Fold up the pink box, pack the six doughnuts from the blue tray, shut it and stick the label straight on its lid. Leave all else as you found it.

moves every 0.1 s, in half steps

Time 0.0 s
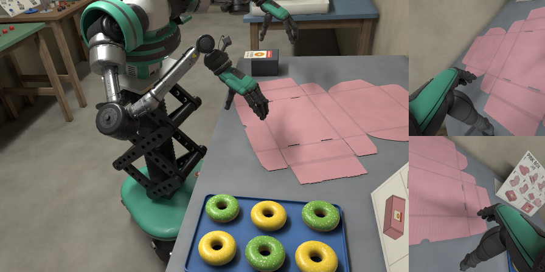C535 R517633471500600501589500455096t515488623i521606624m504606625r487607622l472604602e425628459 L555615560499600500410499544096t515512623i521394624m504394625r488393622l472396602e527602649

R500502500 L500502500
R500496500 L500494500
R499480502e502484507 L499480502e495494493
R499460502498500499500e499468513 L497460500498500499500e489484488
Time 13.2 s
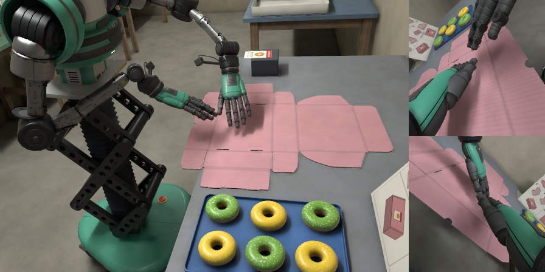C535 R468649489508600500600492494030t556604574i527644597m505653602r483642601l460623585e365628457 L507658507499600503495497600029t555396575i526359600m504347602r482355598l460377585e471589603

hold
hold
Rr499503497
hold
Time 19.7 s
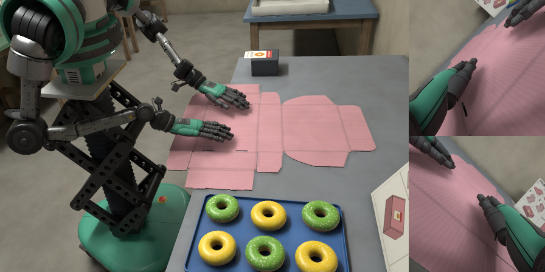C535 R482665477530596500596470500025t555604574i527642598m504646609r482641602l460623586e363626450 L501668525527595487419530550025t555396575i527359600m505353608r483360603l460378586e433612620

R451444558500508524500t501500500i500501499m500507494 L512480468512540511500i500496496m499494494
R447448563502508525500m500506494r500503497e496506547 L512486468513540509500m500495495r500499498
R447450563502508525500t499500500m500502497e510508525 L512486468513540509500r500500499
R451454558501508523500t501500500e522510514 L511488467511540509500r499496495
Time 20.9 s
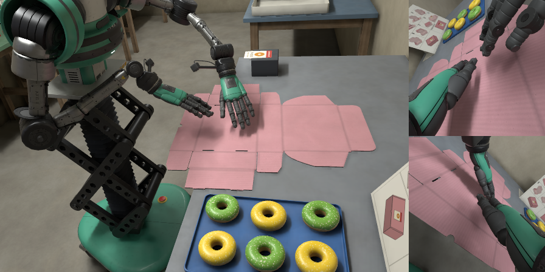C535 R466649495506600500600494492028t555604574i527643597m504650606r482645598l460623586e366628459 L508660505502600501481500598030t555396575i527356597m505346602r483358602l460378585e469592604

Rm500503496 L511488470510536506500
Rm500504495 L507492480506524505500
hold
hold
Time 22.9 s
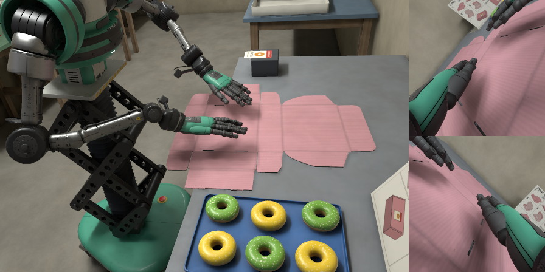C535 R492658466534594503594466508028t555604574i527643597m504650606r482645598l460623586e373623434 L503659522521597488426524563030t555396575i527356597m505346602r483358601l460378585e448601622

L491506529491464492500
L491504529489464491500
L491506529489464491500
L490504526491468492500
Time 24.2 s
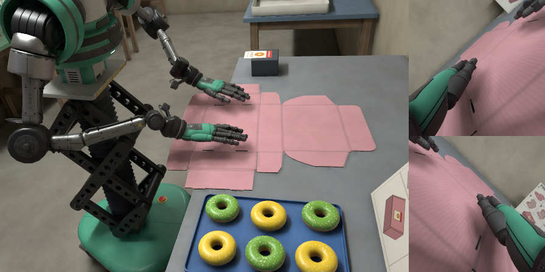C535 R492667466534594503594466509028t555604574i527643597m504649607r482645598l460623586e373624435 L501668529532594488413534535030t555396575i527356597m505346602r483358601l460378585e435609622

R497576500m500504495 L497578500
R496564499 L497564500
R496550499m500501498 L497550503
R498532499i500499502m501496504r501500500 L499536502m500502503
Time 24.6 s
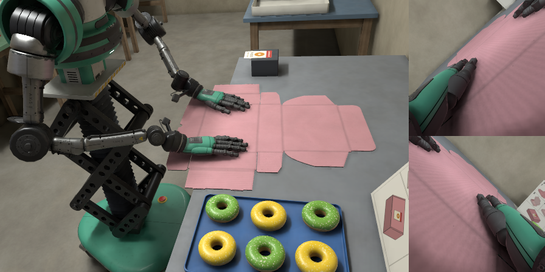C535 R492676466538592503592462509032t555604574i527646593m504657598r482647595l460623585e372625439 L500678529536593487414538534033t555396574i527354593m505343597r482353594l460376584e432614618

R498522499t501500501i500499502m501495505r500499501l501500499 L499524502t499500500i500503504r501504505
R498520499i500497504m501495505r500498502 L499520502t499500501i500504505r501505505
R495520503499502510500t499500501i500495506m501494505r500497503l501500500 L499520507t499500501m500504505r502505505l501502502
R488520514499506510500t500499501m501494506r500496505 L501520514504504511500t499500502i500506506m500504505r502506505l501502503
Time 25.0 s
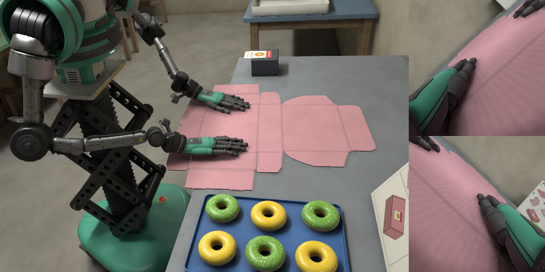C535 R492676466539592503592461509032t555605574i527646593m504657598r482647594l460623584e371625440 L501678529536592486414539534032t555396574i527354593m505343598r482353595l460376584e431614618

R483520520498508511500m501495504 L500520521504508511500t500500502m500504505r501506505
R478520526498508511500t502498502i501494507m501494506r501496505l500499502 L499520526504508511500i499506507m499505505r501505504
R479520521499506510500t503498502m502492508r502495506 L500522524502506510500t501501501i499505506m499505506r500503502
R485520514i502493508m502491509r502494507 L498522517502502510500t498500501m498506507
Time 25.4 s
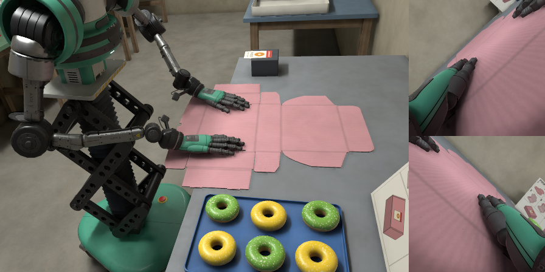C535 R490676470538592502592462503032t553605574i526646593m504656597r481647594l460624584e368627448 L501678532535592485417538539032t556396574i528354593m506343598r483353594l461376585e432611621

Rt503498501i502492509m502493508r502494507l500497503 Lt500501501i498506507m498508508r500504504l499501502
Rt502499501i502492509r503493507l500496504 Lt500501502m497509509l499502502
Ri502492509m502494508r503493507l500497502 Lr499505505l499503503
R493520505t502499501i502492509m502493508l499500500 L498518509i497506508m497510511r499505506l499505505
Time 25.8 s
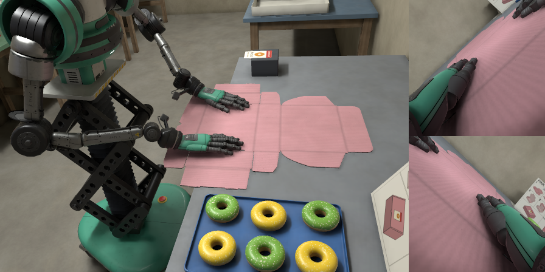C535 R489676470539592502592461503031t555604575i526645595m504655599r481645596l460622586e367627449 L501677532535592484417539540031t556396575i528355594m505345599r483355595l461377586e432611622

R493498505t502499500i502492509m502493508r503494507 L498494509504498511500t500501501i497507508l498501501
R491472508499498513500m502493508r503493507 L499470504504502511500t501501501i497508508r499504506
R481450518498500517500t500500499i502493507m501495506r503494507l500500499 L504458493508514512500t500500499i498505506r500503505l499499498
R471438533497502519500t499501499i501494506m500497504r501499502l501500499 L507456477511528512500t500499499r500500501l500498497
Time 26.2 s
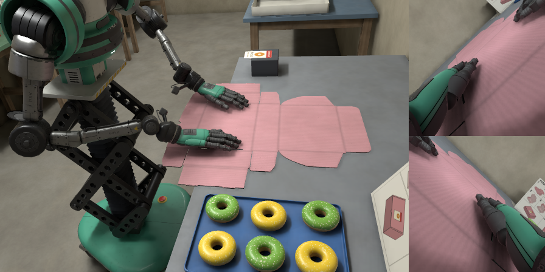C535 R487671472534594501594466503025t556603575i528638603m506649606r484639603l459622586e366626447 L501672532531594486417534544025t556397576i525362602m503353608r482359601l459380588e434607624

R456436547500506521500i499504496m499503497r499504496 L509466468512536511500i501496496m501496497r500497497
R447442554500506524500i499506493m499504496r498505494 L509478465512538511500i502495494m502494494l500497496
R443446559500508524500i499505494m499504495r498504495 L511486467513538509500i502496495m502494494l500497496
R444448560499508526500i499503496e499506544 L511486467513540509500i501497496
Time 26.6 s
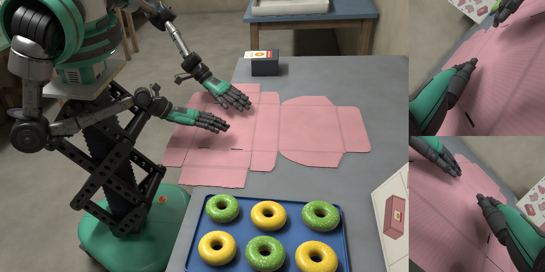C535 R477658482520598500598480499028t556604574i527642599m505652603r483644598l460622585e363627454 L503667526521597488429524567028t556396575i526359600m504348603r482356598l460380588e446601623

R448452556500506524500e513508522 L509486468511540509500i500501500
R455458545500506521500i500501499e519510512 L511486467511538509500
R471476527e515508508 L511490467512538511500i500497496
R489490512500502506500e508504507 L509488465513538509500
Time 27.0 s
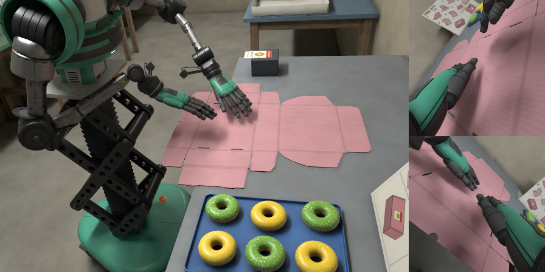C535 R467650491507600499600493495029t556604574i527643597m504653602r482645597l460622585e365628458 L504664519512599491449514585027t556396575i526362603m505346602r482356598l460379588e458593619

L511486467512538508500
L509486465512538508500
L511488467513538509500
L509488465513538509500
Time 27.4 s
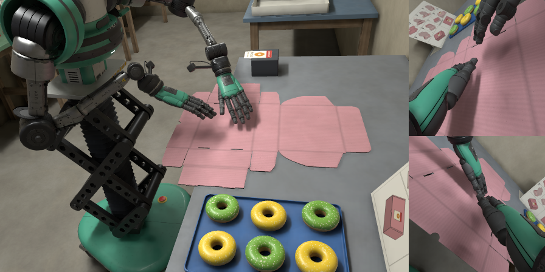C535 R467649491506600499600494495029t556604574i527643597m504653602r482645597l460622585e366628458 L507661512505600498473503596028t556396575i526360601m505346602r482356598l460379588e469585610

L509488465512538511500
L506488468511534509500e529488446
L504492480506522505500
L501498493502510501500
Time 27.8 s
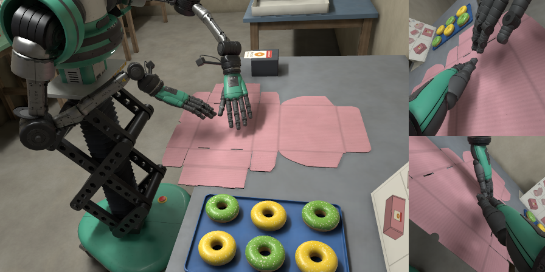C535 R467649491506600499600494495029t556604574i527643597m504653602r482645597l460622585e366628458 L508658506500600505495495600028t556396575i526360601m505346602r482356598l460379588e475582600

hold
hold
hold
Rt503498501i500499502m500500501
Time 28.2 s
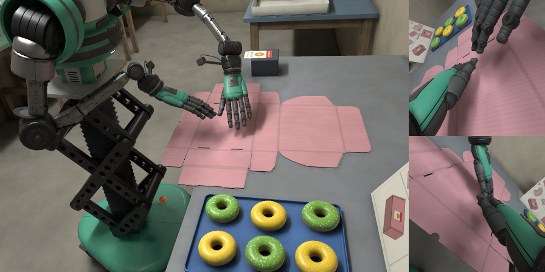C535 R467649491506600499600494495029t556604574i527643597m504653602r482645597l460622585e366628458 L508658507500600504496496600028t556396575i526360601m505346602r482356598l460379588e475583600

Rt519481512i498491511m500494507r500498502l500500501
Rt521452530i496479519m500483515r502489510l501498503
Rt499425544i495472521m500467520r503481516l505491511
Rt456411538i496475515m499466515r504475517l509486514
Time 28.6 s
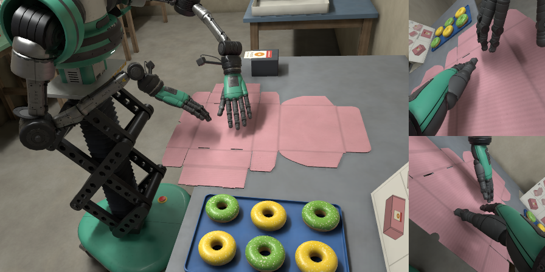C535 R467649491506600499600494495062t571545613i522617619m504627621r485630611l464618592e366628458 L508658507500600504496496600028t556396575i526360601m505346602r482356598l460379588e475583600

Rt442431520i498484508m499475508r503476514l510485513
Rt460459504m500485503r502481508
Rt483482497m500493501r501490504l503495503
Rt492493498l501499501
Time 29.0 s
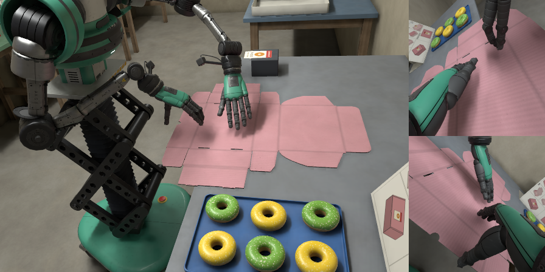C535 R467649491506600499600494495096t520489624i521606624m504607626r487607621l471604602e366628458 L508658507500600504496496600028t556396575i526360601m505346602r482356598l460379588e475583600

Rl501499501 Lt504502500l500500499
Rl500500501 Lt521517507i499500499m500503502r501500500
Lt530548523i497505503m500508505r502503502l502499499
Lt512581537i496508505m499518506r504506504l505496496
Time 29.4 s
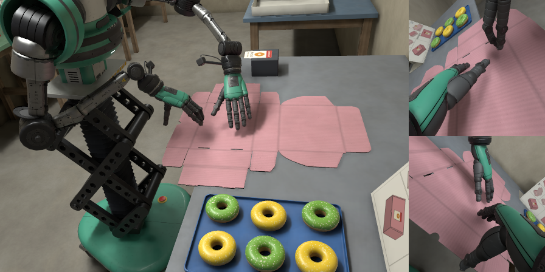C535 R467649491506600499600494495096t516488623i521606624m504606625r487607622l472603603e366628458 L508658507500600504496496600053t582426589i524363604m505353606r483358600l462381590e475583600

Lt471600534i496506503m499517503r504511505l507496496
Rl500502499 Lt433592512i498505502m500510500r503507503l506495494
Lt445559495m500504499
Lt468528489m500503500r501503501
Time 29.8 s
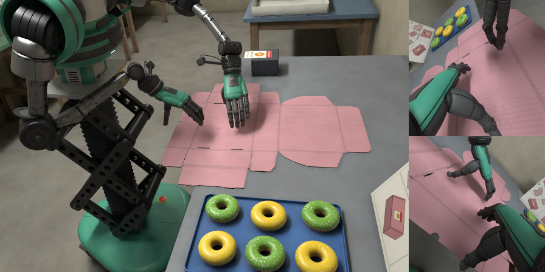C535 R467649491506600499600494495096t516488623i521606624m504606625r487607622l472604602e366628458 L508658507500600504496496600096t523530612i521370607m504368608r487367604l468376585e475583600

Lt489511492m500502500
Lt499504495
Lt496501497
R493504505499500492500t499505501i500495501m500494500r500494500l500496502 L498510499497500500500t498500499
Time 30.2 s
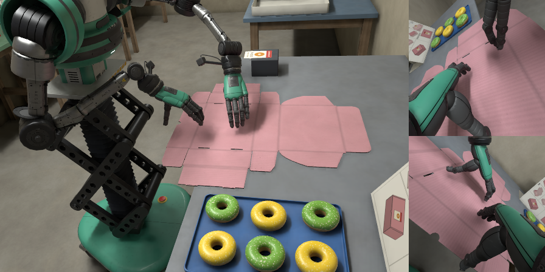C535 R467649491506600499600494495096t516488623i521605624m504606625r487607622l472604602e366628458 L508658507500600504496496600096t516536607i521370607m504370608r488369605l470377586e475583600

R478506516499500477500t499511501i500489501m500489500r500488500l500492504 L500526497493500499500
R466506523499500465500t500512501i500487501m500489500r500489500l500492504 L498530499492500501500
R461506529499500459500t500513500i500488500m500488500r500489500
R461506529497498458500t500512500i500489500m500488500r500489500l501494503
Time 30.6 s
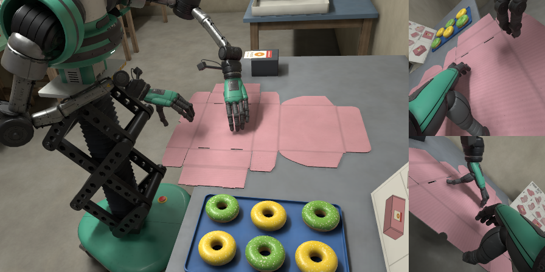C535 R462650496530596498595470494072t515504624i521589626m504591625r487592622l472596607e352621455 L508662506499600500496500600096t515536606i521370607m504369608r488369605l470377586e474586600

R464508529497498458500t500512500i500489500m500488500r500489500l501490503e429448493
R470508525499498467500t500512500i500489500m500488500r500488500l500486502e455464490
R484506515499498483500t500505500i500499500m500499500r500494500l500491501
Rt501517498i500493499m500496499r500494500l500494500
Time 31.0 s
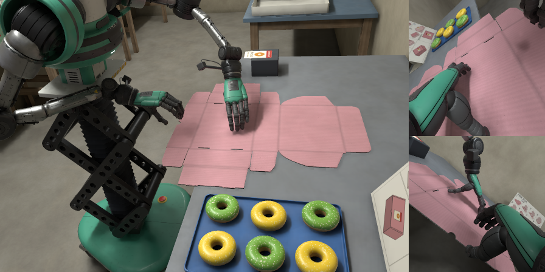C535 R458650499547588497588453496050t515515624i521580626m504581626r487580622l472582609e342614454 L508662506500600500496500600096t515536606i521370607m504369608r488369605l470377586e474586600

Rt500501500i500497500m500496500l500499500
Rt500505499i500495499m500496499l500498500
Rt499495500i500501500m500498500 L500504500
Rt500497500i500501500 L500514500
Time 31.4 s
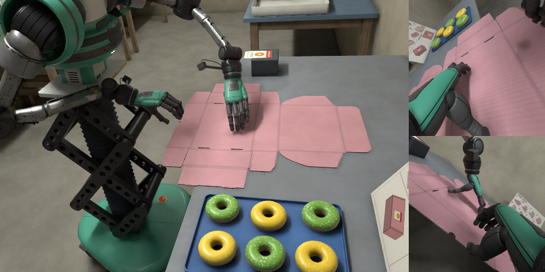C535 R458650499546588497588453496042t515520624i521576625m504577625r487577622l472580609e342614454 L508662506500600500496500600096t515536606i521370607m504369608r488369605l470377586e474586600

Rl500499500 L500522500
L500524500
L500522500
L500522500
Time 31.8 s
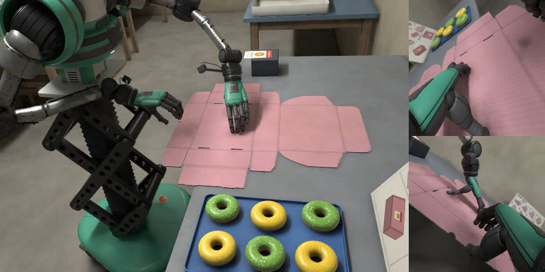C535 R458650500547588497588453496044t515518624i521576625m504577625r487577622l472579609e343614454 L508665506500600499496501600096t515537605i521370607m505369607r488369605l470377586e473587599

L499524502m499501502
L499524502m499502502
Lm499502503
hold
Lt499499502
Lm499503504
R504518498e509504489 L499526502t499498502
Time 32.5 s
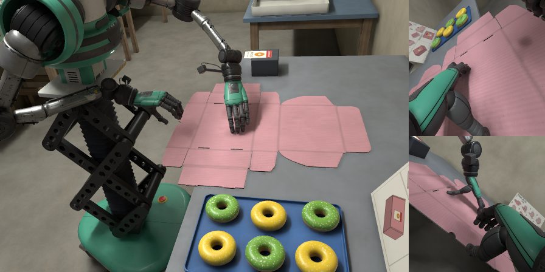C535 R457650500547588497588453496044t515518624i521576625m504577625r487577622l472579609e343614454 L508665506501600499496501600096t515537605i521370607m505368607r488369605l470376585e473587599

R508544499e528514471 L499528502t499498502m498504504
R518558497e539522468 L499530502
R529554494e537524485
R538534491502500501500e531524498
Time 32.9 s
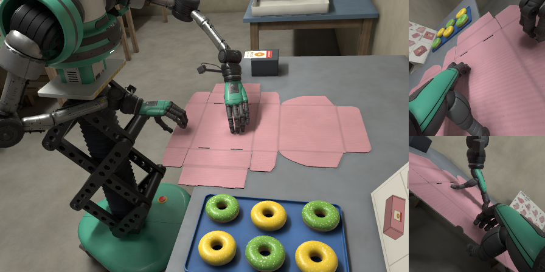C535 R461660499547588497588453496044t515518624i521576625m504577625r487577622l472579609e349617449 L508665506501600498496502600096t515537605i521370607m505369607r488369605l470376585e473587599

R542512492502500504500e531522504 Lt499497503m498504504
R538490491501502511500e533522502
R528472493503502521500 Lt499497504
R524464491503502530500 Lm498505505
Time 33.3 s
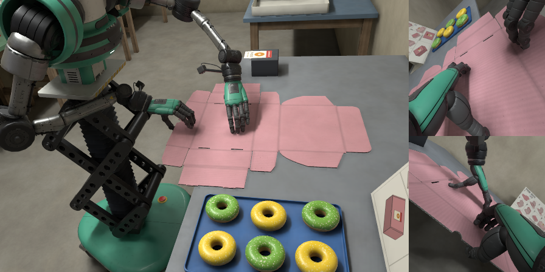C535 R466658498538593498592462495049t516512624i521576625m504576625r487577622l472579609e355622450 L508665506501600498496502600096t515537605i521370607m504368607r488369605l470376585e473588599

R526460486502500537500t499505500
R528462477503500540500t499507500 Lt499496504m499506505
R531466468503500540500t499509500 L498530506503502503500m500507505
R537468458502498534500t498510500 Lm501508505
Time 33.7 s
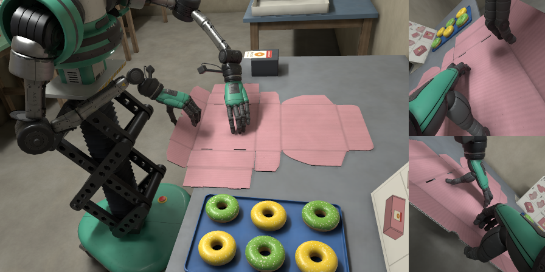C535 R470651493513599499599487494050t517512625i521576625m504576625r487577622l472579609e367628452 L508665505501600499496501600096t515537606i521370607m500366607r488369605l470376585e473587599

R544466450502498525500t497511499
R549470442500500516500t497512499 Lm503510506
R553480437t496512499 L496532507t498496504
R562492442500500500500t496511499 Lm504511506
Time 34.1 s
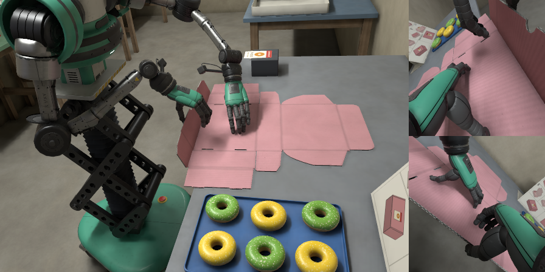C535 R479646483504600500600496495045t516516625i521576625m504576625r487577622l472579609e380631452 L509665505501600499496501600096t515537606i521370607m501366607r488369605l470376585e473587599

R569504454500500494500 Lm505512506
R570518469498500490500
R561532479498500487500 Lm506513506
R546540487499500489500t496509498
